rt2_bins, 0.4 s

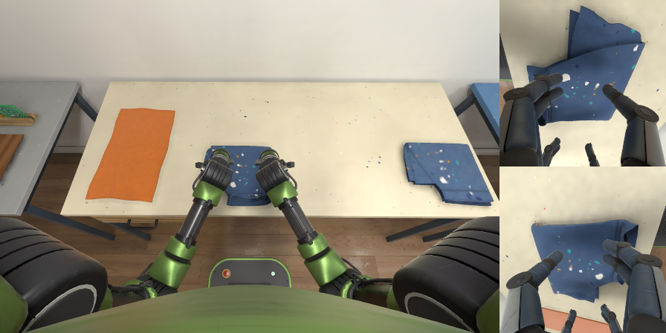R 487 -65 916, 22 0 -98, -98 0 -22, 59, tips 0 -38 146, 12 37 147, -12 37 147. L 488 98 916, 22 0 -98, 98 5 22, 58, tips 0 38 146, 12 -37 147, -12 -37 147. Base. Head 0 63. Camera 95 0 1724, 45 0 -89, 0 -100 0

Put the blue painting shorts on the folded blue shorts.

0 166 130 125 128 151 128 135 128 128 128 128 128 128 128 128 128 166 137 125 127 151 132 136 128 128 128 128 128 128 128 128 128 128 128 128 128 128
